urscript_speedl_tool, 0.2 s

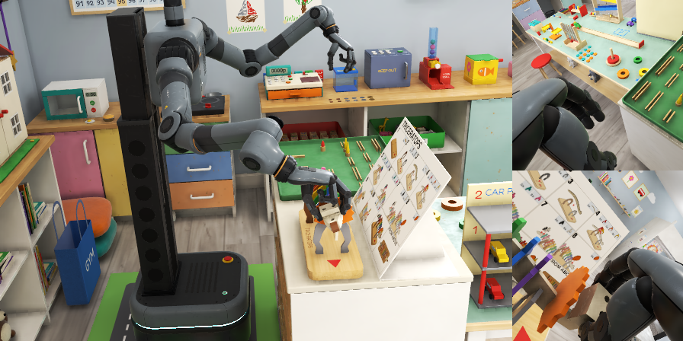R 140 634 1189, 32 93 -18, 94 -33 -1, 39, tips 18 17 124, 26 73 124, 6 73 125, -14 43 57. L 295 559 2235, -22 95 -24, -92 -12 36, 42, tips 17 -17 124, 26 -76 125, 6 -76 124, -13 -40 66. Base. Camera 814, -2 40 92, 100 6 0

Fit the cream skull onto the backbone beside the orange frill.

speedl(in_tool([-0.001, 0.002, 0.001, 0.00, 0.00, 0.00]), a=5) # right
rq_move(189) # right
set_thumb([0.000, 0.000, 0.000]) # right
set_index([0.000, 0.000, 0.000]) # right
set_middle([0.000, 0.000, 0.000]) # right
set_ring([0.000, 0.000, 0.000]) # right
speedl(in_tool([0.000, 0.000, 0.000, 0.00, 0.00, 0.00]), a=5) # left
rq_move(143) # left
set_thumb([0.000, 0.000, 0.000]) # left
set_index([0.000, 0.000, 0.000]) # left
set_middle([0.000, 0.000, 0.000]) # left
set_ring([0.000, 0.000, 0.000]) # left
set_base([0.000, 0.000, 0.00])
